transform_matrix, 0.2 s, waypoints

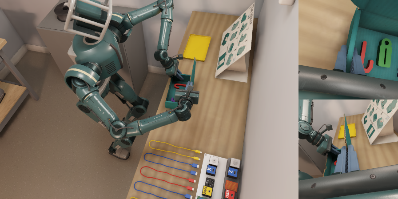R 559 -50 226, -7 97 -24, 99 9 5, 2. L 469 140 38, 58 5 -82, 10 -100 1, 9. Base. Camera 703 -816 1198, -26 52 -81, 94 33 -9
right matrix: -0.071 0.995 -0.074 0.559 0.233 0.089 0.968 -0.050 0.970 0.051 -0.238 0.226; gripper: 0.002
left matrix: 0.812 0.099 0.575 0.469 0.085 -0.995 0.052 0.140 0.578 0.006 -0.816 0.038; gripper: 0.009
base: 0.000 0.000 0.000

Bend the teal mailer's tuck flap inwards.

right matrix: -0.281 0.960 -0.014 0.554 0.214 0.077 0.974 -0.051 0.936 0.270 -0.227 0.225; gripper: 0.000
left matrix: 0.821 0.106 0.561 0.469 0.091 -0.994 0.055 0.141 0.564 0.006 -0.826 0.037; gripper: 0.000
